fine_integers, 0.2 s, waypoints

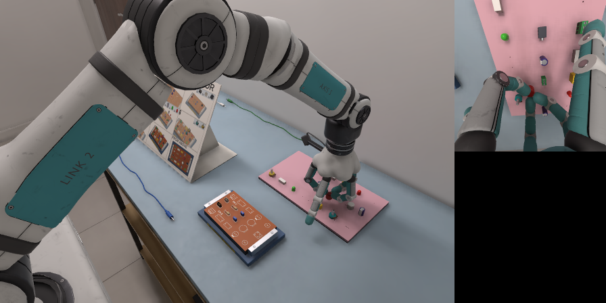R 699 -54 841, 0 0 -100, 49 -87 0, 10, tips 0 -13 132, 110 -36 132, 8 10 132, -8 11 132, -110 -35 132. Base. Camera 195 -317 1403, 47 64 -61, 77 -63 -7
69949,-5367,84140,30370,7949,6,1016,0,-1304,13225,11003,-3556,13192,769,1037,13250,-757,1093,13237,-10962,-3522,13234,0,0,0

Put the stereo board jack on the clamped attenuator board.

69857,-3778,85450,30373,7953,-25,818,0,-1214,13202,10996,-3547,13202,699,984,13245,-720,1011,13210,-10955,-3510,13243,-2,-5,1
